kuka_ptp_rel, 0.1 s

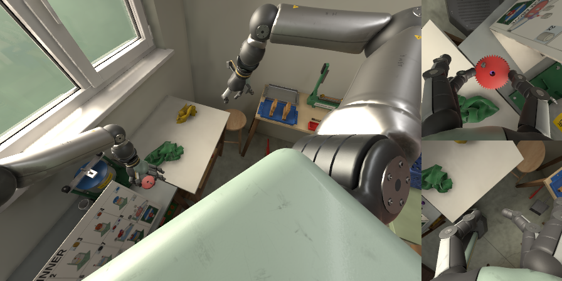R joints 130 72 -126 117 -76 1 -137, 500 -405 392, 25 0 -97, -1 -100 0, 37, tips 0 -28 145, 23 102 129, 0 26 146, -23 102 129. L joints 80 15 -115 77 -71 10 53, 469 110 125, -28 3 -96, 16 99 -1, 57, tips 0 40 145, 23 -78 145, 0 -35 146, -23 -79 145. Torso joints 838. Base. Camera 114 -40 832, 46 -30 -84, -54 -84 0

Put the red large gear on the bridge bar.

R: PTP_REL {A1 -0.10, A2 0.03, A3 -0.05, A4 0.05, A5 0.12, A6 -0.12, A7 0.01}
L: PTP_REL {A1 2.55, A2 0.60, A3 -0.53, A4 0.91, A5 0.06, A6 1.74, A7 2.50}
L: GRIP(42.5)
SET_torso({t1 1.1})
